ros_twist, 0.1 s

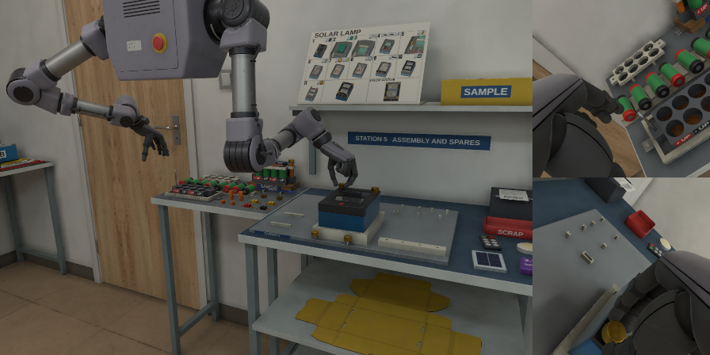R 319 -389 130, -1 0 -100, 20 -98 0, 19, tips 14 28 124, 22 63 126, 5 61 125, -12 43 56, -28 40 51. L 275 360 178, 0 0 -100, -100 0 0, 96, tips 15 12 123, 26 -105 124, 5 -106 125, -16 -106 122, -40 -102 103. Base. Camera -875 -781 451, 85 47 -23, 48 -88 -3

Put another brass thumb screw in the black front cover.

right_twist: {linear: {x: -0.003, y: 0.001, z: 0.002}, angular: {x: 0.00, y: -0.03, z: 1.96}}
right_gripper: {position: 0.027}
right_thumb: {thumb_x: 0.005, thumb_y: -0.015, thumb_z: 0.000}
right_index: {index_x: 0.005, index_y: 0.039, index_z: -0.002}
right_middle: {middle_x: 0.000, middle_y: 0.042, middle_z: 0.002}
right_ring: {ring_x: -0.002, ring_y: -0.016, ring_z: 0.030}
right_little: {little_x: -0.004, little_y: 0.002, little_z: 0.019}
left_twist: {linear: {x: 0.000, y: 0.000, z: 0.000}, angular: {x: 0.00, y: 0.00, z: 0.00}}
left_gripper: {position: 0.096}
left_thumb: {thumb_x: 0.000, thumb_y: 0.000, thumb_z: 0.000}
left_index: {index_x: 0.000, index_y: 0.000, index_z: 0.000}
left_middle: {middle_x: 0.000, middle_y: 0.000, middle_z: 0.000}
left_ring: {ring_x: 0.000, ring_y: 0.000, ring_z: 0.000}
left_little: {little_x: 0.000, little_y: 0.000, little_z: 0.000}
cmd_vel: {linear: {x: 0.000, y: 0.000}, angular: {z: 0.00}}
